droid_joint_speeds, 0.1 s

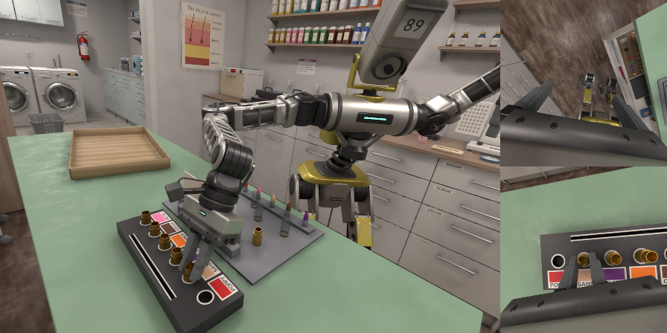R joints 74 67 -75 80 -117 76 59, 527 -509 50, 30 -29 -91, -70 -71 0, 21. L joints -17 136 46 110 138 -92 46, 337 222 305, 0 0 -100, 0 -100 0, 110. Torso joints 326. Base. Camera 884 -457 398, -92 9 -37, 6 99 9

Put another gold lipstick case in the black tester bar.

[-0.01, 0.00, 0.00, 0.00, -0.01, -0.01, 0.01, 0.67, 0.00, 0.00, 0.00, 0.00, 0.00, 0.00, 0.00, 0.00, 0.000, 0.000, 0.000, 0.00]
